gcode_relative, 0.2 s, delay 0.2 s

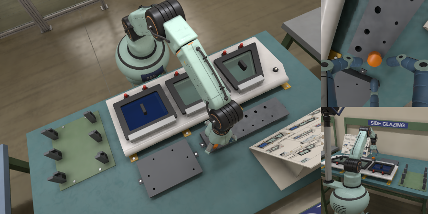R 591 55 71, 0 0 -100, 100 -2 0, 54, tips 0 -34 136, 30 17 136, -30 17 136. Base. Camera 759 -175 866, -46 11 -88, 43 90 -11

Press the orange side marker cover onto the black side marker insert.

G91 G1 X0.0 Y-0.1 Z-12.2 A0.0 B0.0 C0.0 S53.4
